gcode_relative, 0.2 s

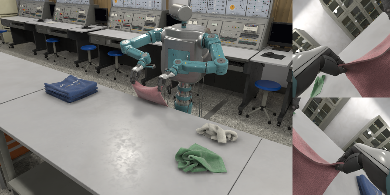R 591 -104 947, 43 1 -90, 90 3 43, 0, tips 15 38 125, 22 50 126, 6 50 125. L 598 121 947, 44 -4 -90, -89 9 -44, 0, tips 14 -39 125, 21 -47 124, 6 -48 124. Base. Camera 1874 938 1598, -73 -53 -42, -59 81 0

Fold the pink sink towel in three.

T1 G91 G1 X28.3 Y-1.5 Z-7.8 A-0.1 B-2.5 C0.0 S0.0
T2 G91 G1 X27.7 Y-0.7 Z-8.2 A0.0 B-2.2 C0.0 S0.4
